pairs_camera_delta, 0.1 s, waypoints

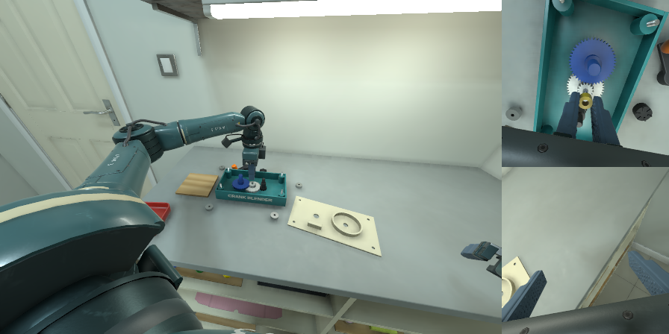R 421 178 256, 57 35 75, 59 46 -66, 110. L 5 27 617, 1 83 56, 15 -55 82, 17. Base. Head 39 34. Camera 444, 0 -83 -56

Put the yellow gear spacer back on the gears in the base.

R: position x=-1 y=+0 z=+0 | L: position x=+1 y=+12 z=+8 rotation rx=-0.3 ry=+0.5 rz=-0.2 grip=-16 | base forward=+0 left=+0 turn_left=+0.0 | head pan=-0.1 tilt=+0.0
